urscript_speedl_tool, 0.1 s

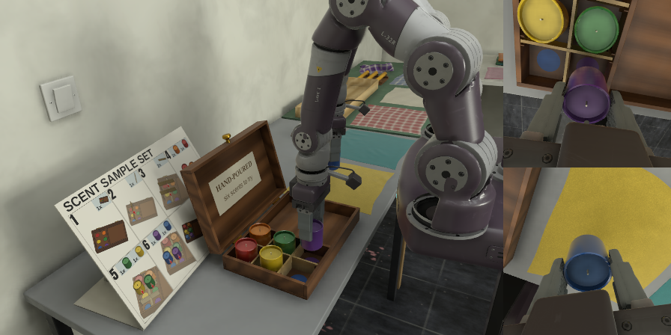R 202 520 1105, -1 100 0, -12 -1 99, 51. L 100 543 768, 0 100 0, 51 0 86, 51. Base. Camera 650, -3 45 89, 100 6 0

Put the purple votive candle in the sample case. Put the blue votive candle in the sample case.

speedl(in_tool([0.000, 0.000, 0.000, 0.00, 0.00, 0.00]), a=5) # right
rq_move(144) # right
speedl(in_tool([0.000, -0.002, 0.025, 0.00, 0.00, 0.00]), a=5) # left
rq_move(144) # left
set_base([0.000, 0.000, 0.00])
